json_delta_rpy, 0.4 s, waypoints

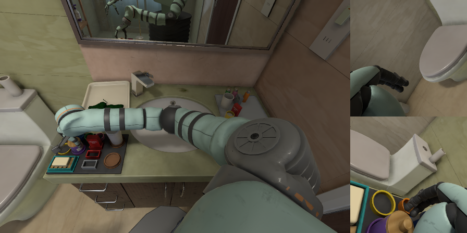R 572 -38 75, 1 2 -100, 98 22 1, 51, tips 13 7 105, 17 70 105, 3 70 105. L 399 328 137, 0 0 -100, -87 -50 0, 81, tips 13 10 103, 18 -89 104, 3 -90 105. Base. Head -46 45. Camera 97 -58 601, 42 -51 -75, -72 -69 7

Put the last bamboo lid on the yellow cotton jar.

{"right": {"position": {"x": 0.3, "y": -0.1, "z": 19.1}, "rotation": {"roll": -0.1, "pitch": 0.0, "yaw": 0.0}, "grip": 0.65, "thumb": {"thumb_x": 0.0, "thumb_y": -0.3, "thumb_z": 0.0}, "index": {"index_x": 0.0, "index_y": 1.1, "index_z": -0.1}, "middle": {"middle_x": 0.0, "middle_y": 1.1, "middle_z": 0.0}}, "left": {"position": {"x": 0.0, "y": -0.1, "z": 0.0}, "rotation": {"roll": 0.1, "pitch": 0.0, "yaw": 0.0}}, "base": {"forward": 0.1, "left": 0.1, "turn_left": 0.0}}
